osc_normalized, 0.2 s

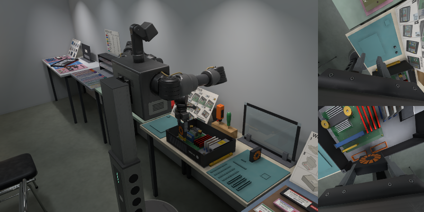R 310 -24 177, 0 -1 -100, -15 -99 1, 80. L 372 374 232, 0 0 -100, 80 -61 0, 33. Base. Camera -600 -1277 1054, 46 78 -42, 84 -53 -7

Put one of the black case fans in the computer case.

[-0.014, 0.271, -0.078, 0.003, 0.005, 0.174, -0.26, 0.000, 0.000, 0.000, 0.000, 0.000, 0.000, 0.39, 0.000, 0.000, 0.000]
